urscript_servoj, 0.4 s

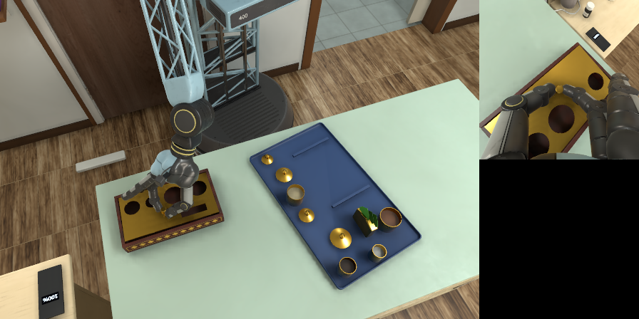R joints 62 47 29 99 88 -34 1, 628 -611 80, 20 -56 -81, -87 -48 12, 9, tips 0 -18 175, 30 103 173, 0 15 178, -30 96 176. Torso joints 471. Camera 1081 -629 948, -46 26 -85, 54 84 -3
servoj([1.0903, 0.8241, 0.5061, 1.7366, 1.5380, -0.5867, 0.0132])
rq_move(240)
set_thumb([0.000, -0.018, 0.175])
set_index([0.030, 0.103, 0.173])
set_middle([0.000, 0.015, 0.178])
set_ring([-0.030, 0.096, 0.176])
set_torso([0.471])

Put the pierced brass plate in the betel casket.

servoj([1.0757, 0.8499, 0.4947, 1.7182, 1.5301, -0.5988, 0.0125])
rq_move(255)
set_thumb([0.000, 0.001, 0.167])
set_index([0.030, 0.109, 0.169])
set_middle([0.000, -0.016, 0.162])
